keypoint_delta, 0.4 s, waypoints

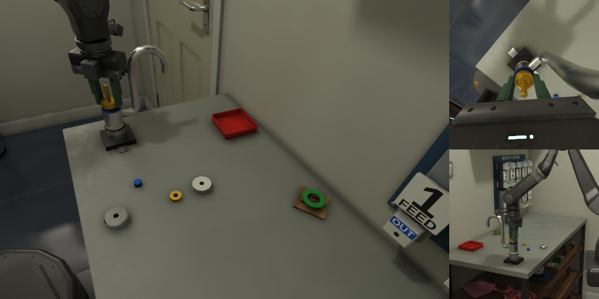R -262 357 570, 0 100 1, 99 0 -15, 38. Base. Camera 481, 5 66 75, 100 -7 0

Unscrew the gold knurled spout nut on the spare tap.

R499500499488500503516500493
